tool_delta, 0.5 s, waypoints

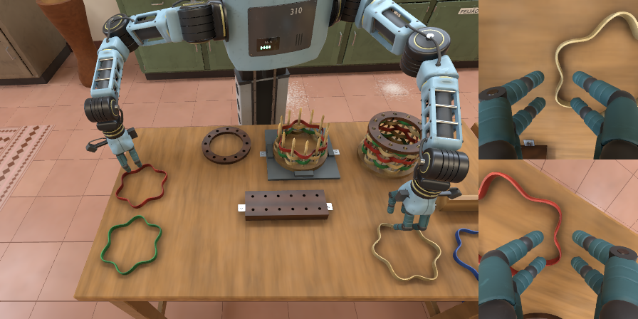R -390 689 593, 1 100 0, -49 0 87, 32, tips 19 -24 131, 19 24 131, -19 24 131, -19 -24 131. L 397 692 367, 0 100 0, -1 0 -100, 32, tips 18 24 131, 19 -24 131, -19 -24 131, -19 24 131. Base. Camera 742, -4 76 65, 100 5 0

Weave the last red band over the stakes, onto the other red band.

R501500504500501500500t500500500i500500500m500500500r500500500 L500500500i500500500m500499500r500500500 B500500500
